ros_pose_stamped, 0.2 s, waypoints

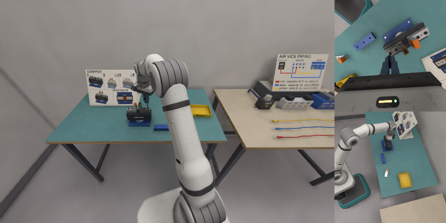R 671 71 184, 1 -1 -100, 68 73 0, 4. Base. Head -17 41. Camera 4 126 669, 72 -21 -66, -29 -96 0
pose: {position: {x: 0.6708, y: 0.0708, z: 0.1835}, orientation: {x: 0.367, y: 0.930, z: -0.001, w: 0.005}}
gripper: {position: 0.0043}
base: {forward: 0.0000, left: 0.0000, turn_left: 0.000}
head: {pan: -0.290, tilt: 0.722}

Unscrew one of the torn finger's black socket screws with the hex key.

pose: {position: {x: 0.6708, y: 0.0708, z: 0.1815}, orientation: {x: 0.136, y: 0.991, z: 0.001, w: 0.005}}
gripper: {position: 0.0003}
base: {forward: -0.0011, left: 0.0000, turn_left: 0.000}
head: {pan: -0.290, tilt: 0.721}
